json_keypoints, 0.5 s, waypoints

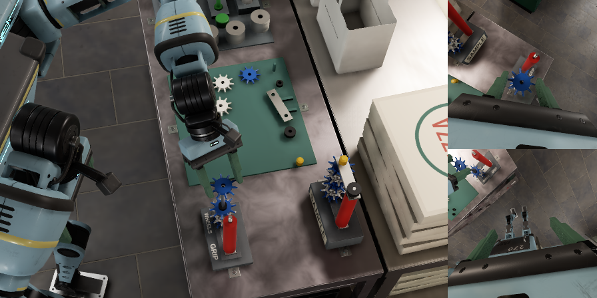R 336 -145 403, 0 0 -100, 0 -100 0, 110. L 535 54 181, 36 -40 -84, -74 -67 0, 57. Base. Camera 659 -548 1334, -10 51 -86, 98 21 0
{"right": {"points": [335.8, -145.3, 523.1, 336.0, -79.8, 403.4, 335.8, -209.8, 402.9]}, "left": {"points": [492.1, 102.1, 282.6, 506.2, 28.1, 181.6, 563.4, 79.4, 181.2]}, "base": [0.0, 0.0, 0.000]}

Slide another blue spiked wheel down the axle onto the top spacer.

{"left": {"points": [492.1, 102.2, 230.0, 509.7, 31.5, 129.0, 559.8, 76.3, 128.7]}}
